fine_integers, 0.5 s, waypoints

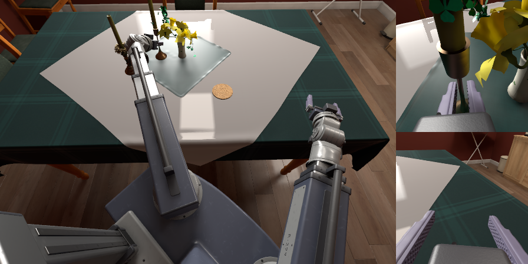R 657 10 877, 90 26 -34, 28 -96 0, 80. L 504 800 836, 77 39 -51, 45 -89 -1, 14. Camera 9 48 1403, 37 35 -86, 69 -72 0
65719,952,87719,-24209,-3437,-16991,8000,50374,80020,83633,-24717,-5875,-14086,1449

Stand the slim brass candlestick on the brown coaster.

65785,963,87852,-24215,-3437,-16982,8000,50437,80020,83894,-24724,-5875,-14078,24
